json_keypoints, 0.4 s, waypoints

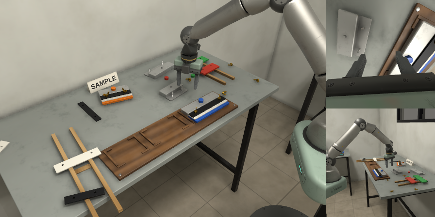R 557 -251 86, 0 0 -100, -98 21 0, 65. Camera 480 813 768, 13 -78 -61, -99 -17 0
{"arm": {"points": [556.8, -251.4, 205.9, 598.1, -260.1, 85.9, 515.3, -242.3, 86.0]}}

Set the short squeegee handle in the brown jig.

{"arm": {"points": [634.3, -309.4, 201.8, 669.5, -333.5, 81.9, 599.7, -285.5, 81.7]}}
